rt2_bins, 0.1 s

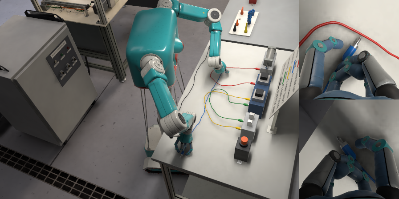R 166 -484 12, -19 -51 -84, 30 79 -54, 0, tips 0 16 97, 23 0 122, 0 -16 72, -23 0 123. L 404 163 12, 28 48 -83, 41 73 55, 0, tips 0 -16 97, 22 0 123, 0 16 72, -23 0 123. Base. Camera 319 -1294 1437, -21 63 -75, 98 13 -16

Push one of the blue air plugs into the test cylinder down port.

0 128 128 128 128 128 128 255 128 128 128 128 128 129 128 128 128 128 128 128 128 128 128 128 128 128 255 128 128 128 128 128 128 128 128 128 128 128 128 128 128 128
